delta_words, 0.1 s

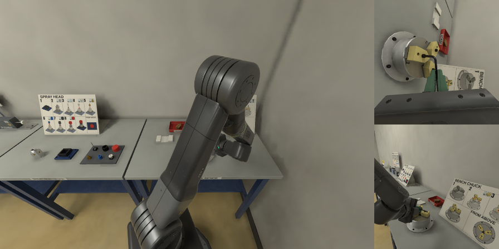R 135 546 536, -41 49 77, -22 -87 43, 4. Base. Camera 1543, 0 62 78, 100 0 0

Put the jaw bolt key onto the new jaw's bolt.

R right 1 down 2 near 3 tipnear 1 cw 3 close 4
